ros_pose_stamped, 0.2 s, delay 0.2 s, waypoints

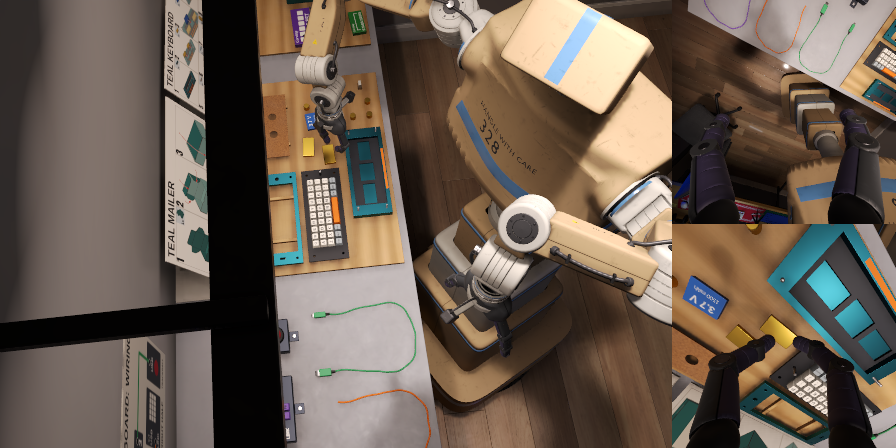R 240 -433 66, -1 0 -100, -23 97 0, 20, tips 0 -19 146, 0 18 147. L 353 207 472, 0 0 -100, 0 -100 0, 126, tips 0 75 146, 0 -74 147. Base. Camera 721 395 1633, -21 -37 -91, -83 56 -3
right_pose: {position: {x: 0.2400, y: -0.4327, z: 0.0658}, orientation: {x: 0.118, y: -0.993, z: 0.001, w: 0.004}}
right_gripper: {position: 0.0201}
right_thumb: {thumb_x: 0.0000, thumb_y: -0.0185, thumb_z: 0.1460}
right_index: {index_x: 0.0000, index_y: 0.0182, index_z: 0.1468}
left_pose: {position: {x: 0.3529, y: 0.2068, z: 0.4723}, orientation: {x: -1.000, y: 0.000, z: 0.001, w: 0.000}}
left_gripper: {position: 0.1261}
left_thumb: {thumb_x: 0.0000, thumb_y: 0.0746, thumb_z: 0.1460}
left_index: {index_x: 0.0000, index_y: -0.0740, index_z: 0.1466}
base: {forward: 0.0000, left: 0.0000, turn_left: 0.000}

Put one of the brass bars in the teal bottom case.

right_pose: {position: {x: 0.2485, y: -0.4365, z: 0.0666}, orientation: {x: 0.452, y: -0.892, z: 0.001, w: 0.004}}
right_gripper: {position: 0.0197}
right_thumb: {thumb_x: 0.0000, thumb_y: -0.0187, thumb_z: 0.1461}
right_index: {index_x: 0.0000, index_y: 0.0177, index_z: 0.1462}
left_pose: {position: {x: 0.3527, y: 0.2068, z: 0.4725}, orientation: {x: -1.000, y: 0.000, z: 0.001, w: 0.000}}
base: {forward: 0.0002, left: 0.0001, turn_left: 0.000}
